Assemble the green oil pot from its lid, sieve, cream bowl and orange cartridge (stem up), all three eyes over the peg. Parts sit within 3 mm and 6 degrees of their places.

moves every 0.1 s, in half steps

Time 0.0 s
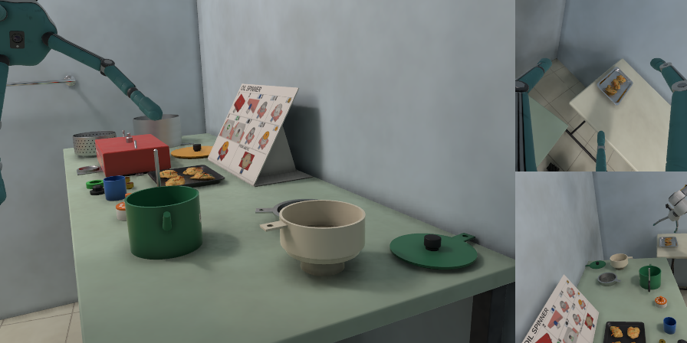C514 R457512350550554432420498440175t500404700i583548700m417548700e405451315

R497498501
B503505500
B510516500
B517529500
B521535500
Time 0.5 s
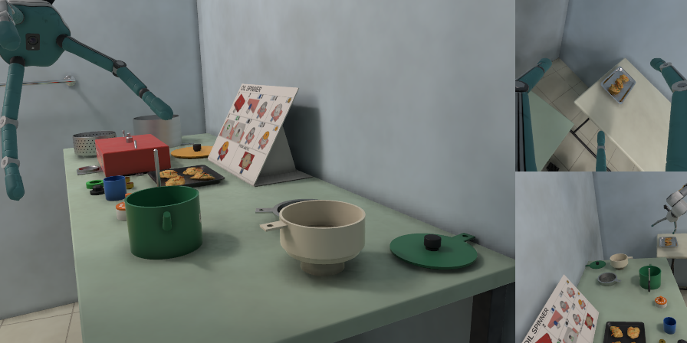C514 R459513358549555433420497440175t500404700i583548700m417548700e407450322

B519532500
B512519500
hold
hold
hold
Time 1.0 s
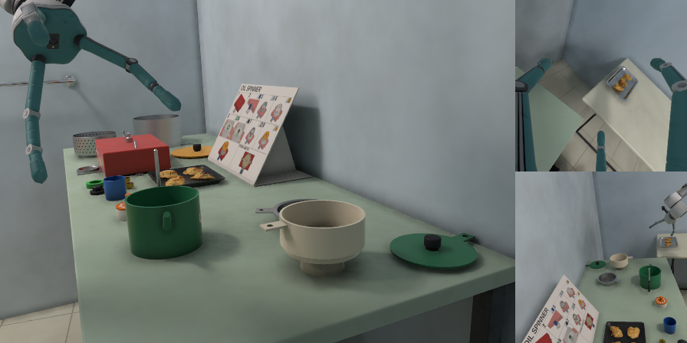C514 R459512367550554432420498440175t500404700i583548700m417548700e408451331

hold
hold
hold
hold
hold
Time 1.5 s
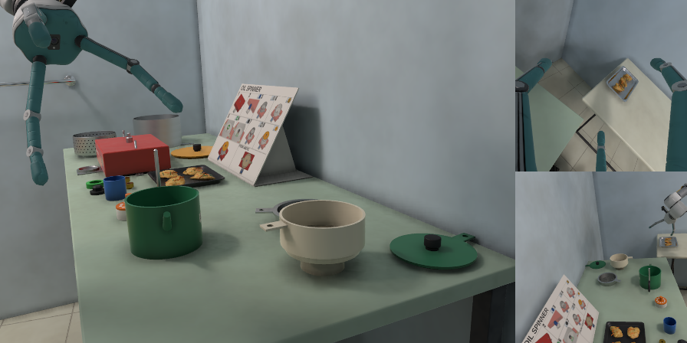C514 R459512367549554432420497440175t500404700i583548700m417548700e408451331

hold
hold
hold
R498498499
R498498495504502502500
R501496489508504502500e496512477
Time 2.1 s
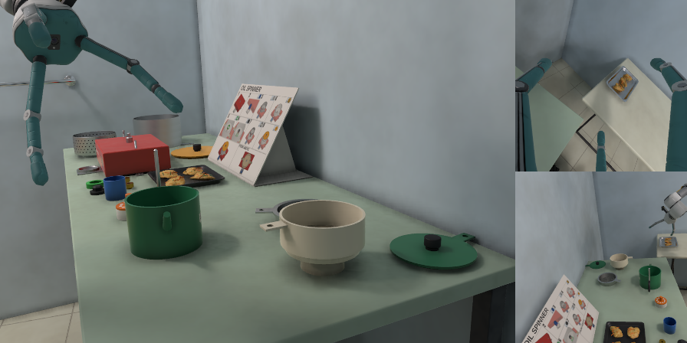C514 R459512367549555432420497440175t500404700i583548700m417548700e408451331

R503496481511504504500e491516467
R506498473515506506500e485522457
R507498467519506506500e482530446
R511500460525508509500e480540437
R514502453529508509500e478548428
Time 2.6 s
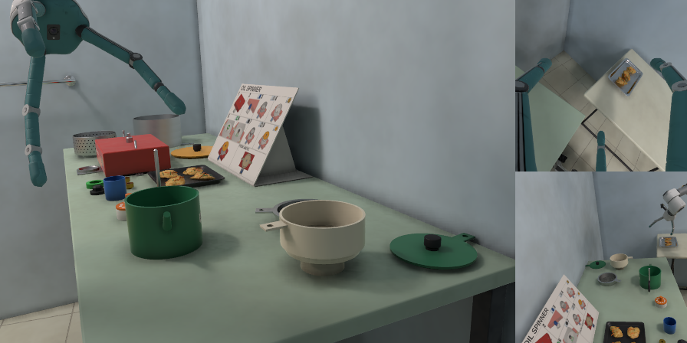C514 R461513362544564437418501443175t500404700i583548700m417548700e404455322

R517506448534506512500e477560421
R523512446539504512500e477570417
R526518446541502513500e480580411
R531522444545500513500e485590412
R534528446547496514500e491602413
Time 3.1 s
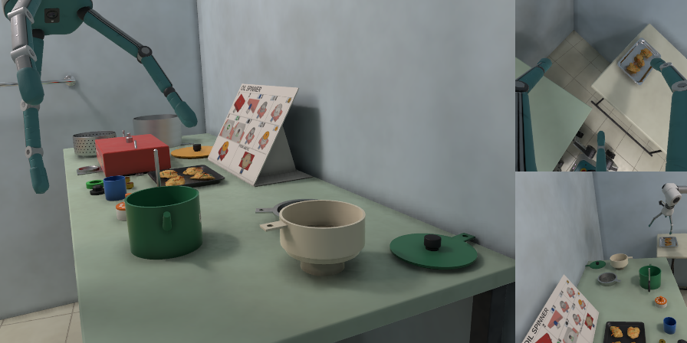C514 R465517352535582456416507447175t500404700i583548700m417548700e399469306

R540536449551492515500e497612414
R547546457552488513500e508622420
R554552468553484511500e518628426
R560556478553480511500e532632438
R567560494552476508500e544634449
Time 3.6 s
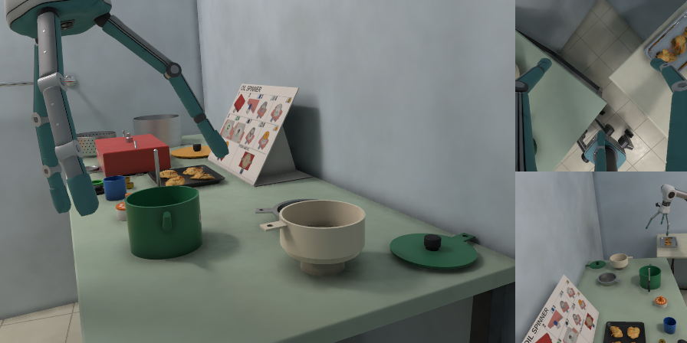C514 R475527346529595492419519445175t500404700i583548700m417548700e400492290

R573564508551472507500e555630462
R578564525547468506500e567628473
R581562543544464504500e578620486
R583558560540462502500e587608500
R586552575537460500500e593594513
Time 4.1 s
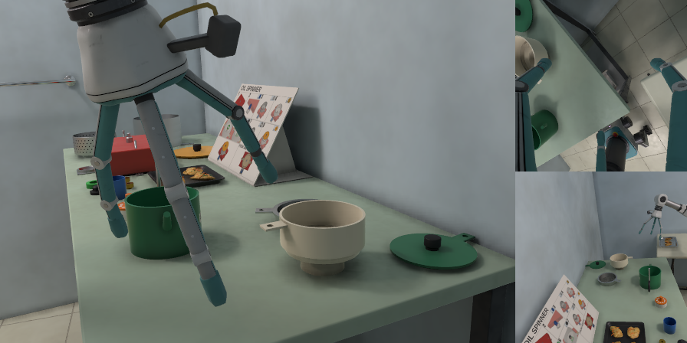C514 R490540353521593530431536437175t500404700i583548700m417548700e414517285

R584546588531460497500e597578524
R581538597528460495500e599564532
R576532606523460492500e597550540
R570524609519462490500
R564518611513464489500e595528552
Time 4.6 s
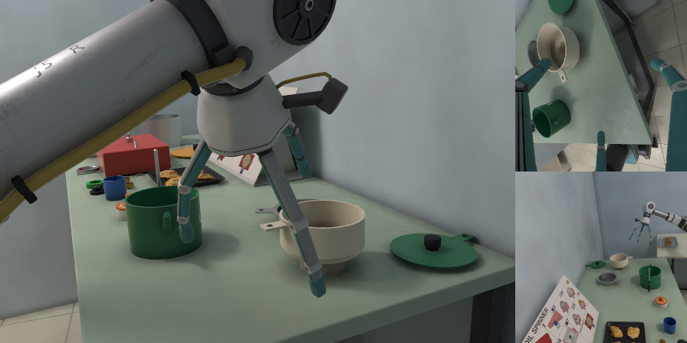C514 R506548373512585552451550429175t500404700i583548700m417548700e434530292

R558512610509466487500e584506551
R553504607505468487500e576490553
R545498600503470486500e568478551
R540496593502472485500e561474550
R534496583499476486500e554474548
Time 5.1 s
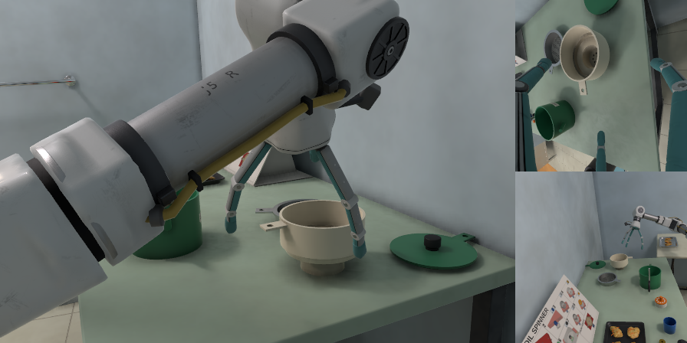C514 R517549394506582557473556422175t500404700i583548700m417548700e450529303

R531492572499480486500e547474544
R525490562498482487500e538472539
R520490550497486489500e530476533
R516492541496488491500e522482526
R510492531498492492500e520486522
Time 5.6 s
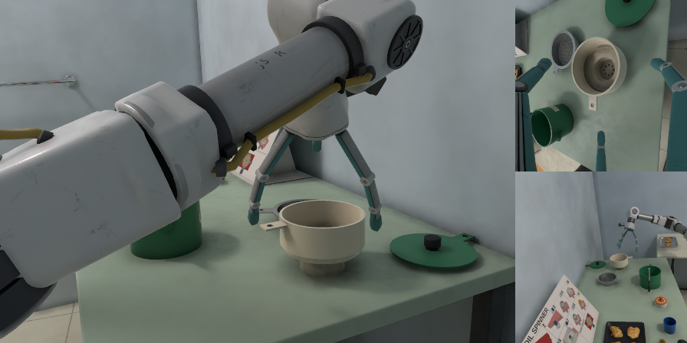C514 R523548406505582556487556418175t500404700i583548700m417548700e458524310

R506494522498494495500e514488517
R502494513
R499496506499498497500
hold
hold
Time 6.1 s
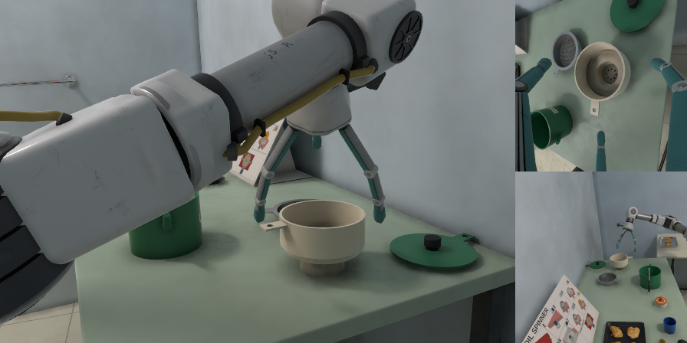C514 R524548409506583556491556418175t500404700i583548700m417548700e459522312

hold
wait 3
R495494502
R494494503
hold
hold
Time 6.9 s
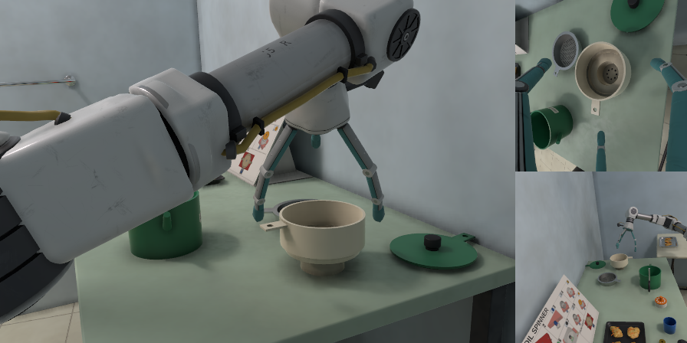C514 R523548409506583556491556418175t500404700i583548700m417548700e459522312

hold
R501494519
R506490538
R514486565
R522486585
R524488598
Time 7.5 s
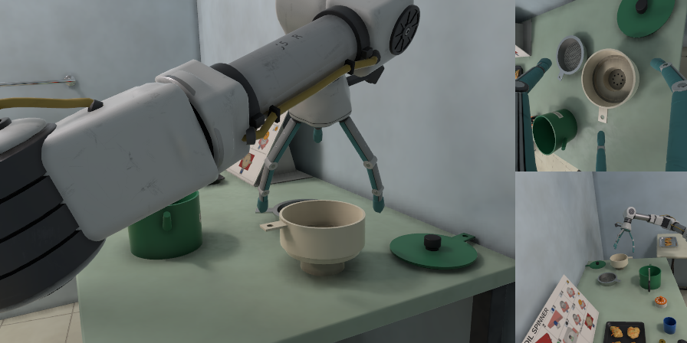C514 R525546417506583556491556418175t500404700i583548700m417548700e464520318

R524492600
R520502584
R514510562
R506510535
R502506517
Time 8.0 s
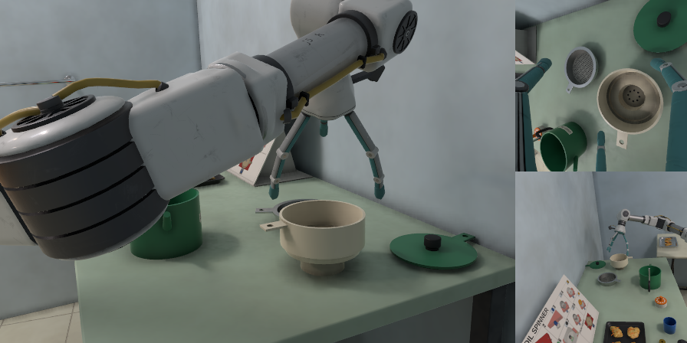C514 R530547433505583556491556417175t500404700i583548700m417548700e471519329

hold
R496498503
hold
hold
R489514499
R484530496
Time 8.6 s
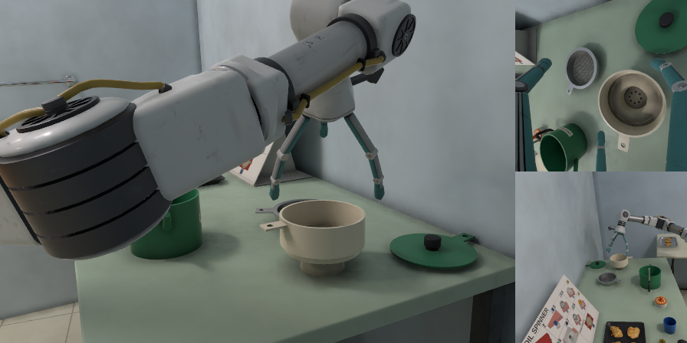C514 R530548433506583556491556418175t500404700i583548700m417548700e471519329

R484544496
R490546497e492516482
R493546501e497518489
R496542500e498512492
R496528503e498514495
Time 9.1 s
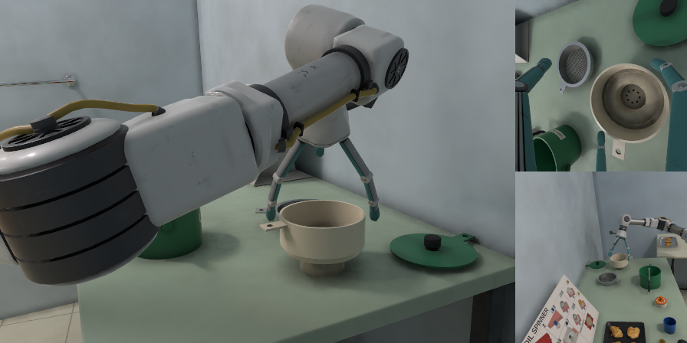C514 R528557433506583556491556418175t500404700i583548700m417548700e469522326

R497514501
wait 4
Ri498499500m502499500
hold
Ri497498500m503498500
Ri497498500m503498500
Ri496498500m504498500
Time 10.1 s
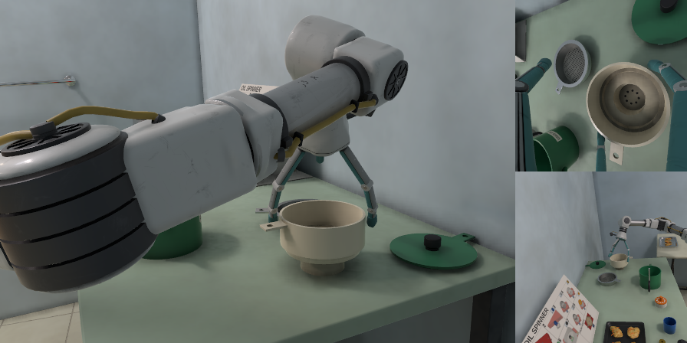C514 R528559433506583556491556418170t500404700i577544700m423544700e469523325

Ri496498500m504498500
Ri495497500m505497500
Ri495497500m505497500
Ri494497500m506497500
Ri492497501m508497501
Ri492497501m507497501
hold
Rm507498501
Ri493498501
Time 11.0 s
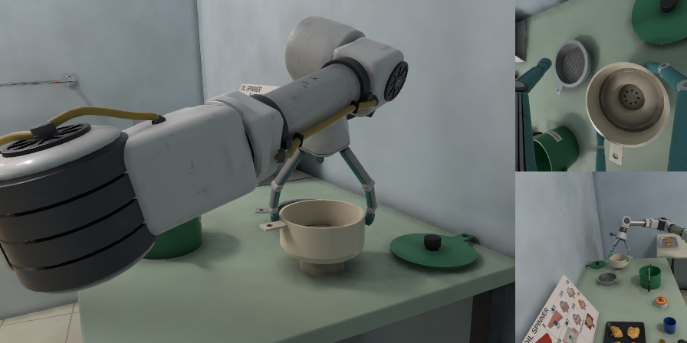C514 R528560433506583556491556418165t500404700i574542699m425542699e469523325

R497486501
R496468500
R486448504498508499500
R473434508498518499500
R448424515498532499500
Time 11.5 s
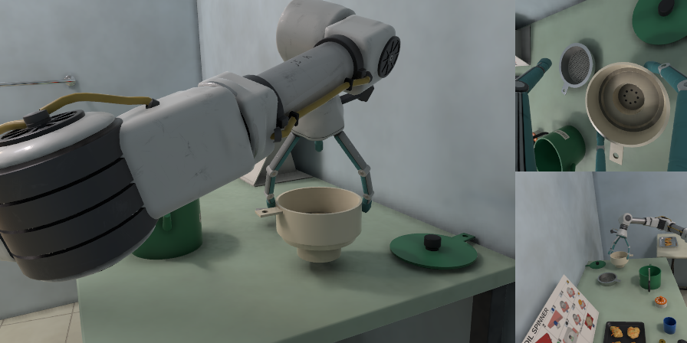C514 R526552433509583555487556418165t500404700i574542699m425542699e469521325

R426418523500548500500
R407418528500562500500
R395420533500570500500
R392428534500572500500e491430513
R400438532500566500500e493428526
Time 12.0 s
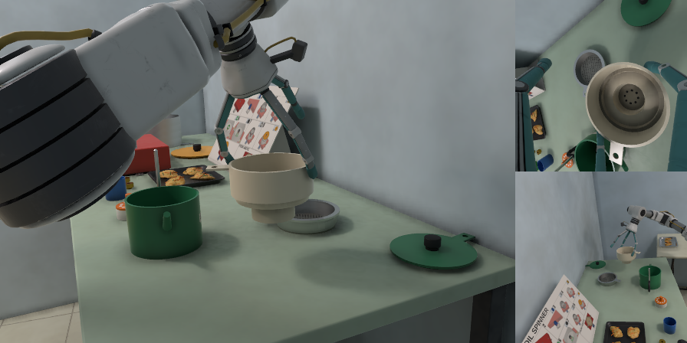C514 R509538438531583546454556431165t500404700i574542699m425542699e466510324

R417450527499558502500
R433462522499546502500
R455474516499532502500
R470482509500518500500
hold
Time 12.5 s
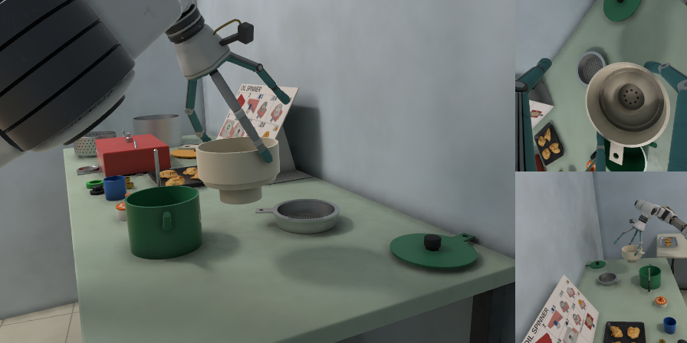C514 R499532441542583537438556446165t500404700i574542699m425542699e465499330

hold
hold
hold
R483490506499510502500
R468484512499520502500
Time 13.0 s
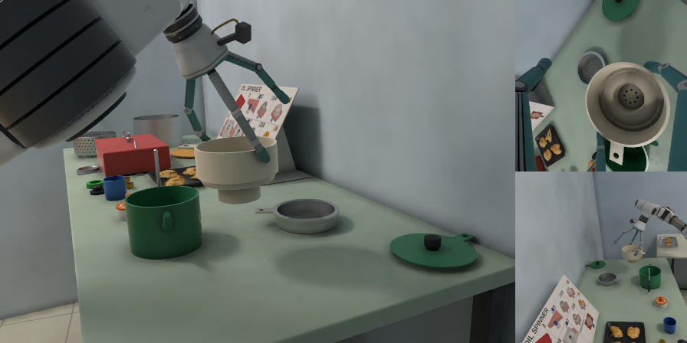C514 R499531441543583536436556447165t500404700i574542699m425542699e465498331

R448476519499534502500
R434472525498546499500
R419468531498558499500
R406466537497566501500e487402607
R398468540499572502500e478398623
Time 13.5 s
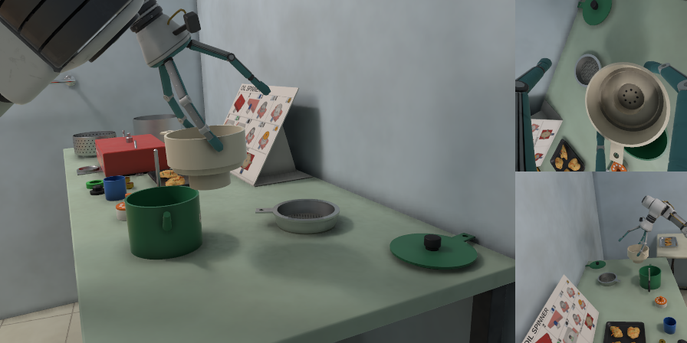C514 R485526446552583518421555472165t500404700i574542699m425542699e465485345

R395470540499574502500e468400633
R400480536499572502500
R410488535499566502500
R424502529499558502500
R439514523500546500500
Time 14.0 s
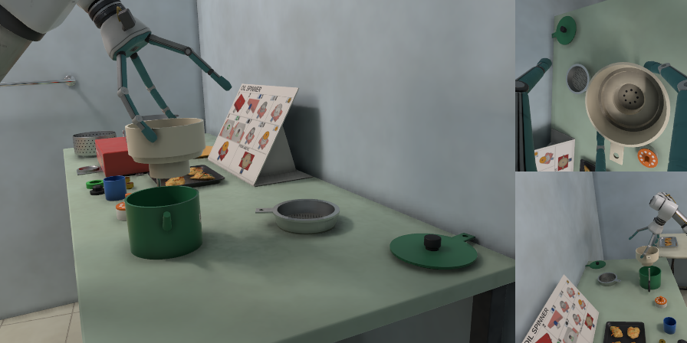C514 R467524451554584493417554511165t500404700i574542699m425542699e458467370

R457534515500532500500
R473548508
R486556504
R493552501501502503500
R496536500
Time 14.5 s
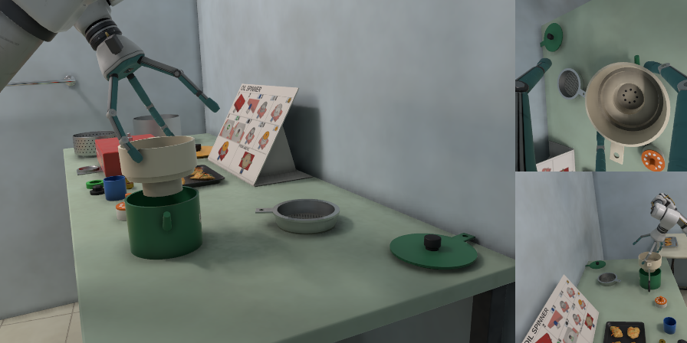C514 R463534452553584487418554519165t500404700i574542699m425542699e458467379

hold
hold
hold
hold
R497498501500502500500
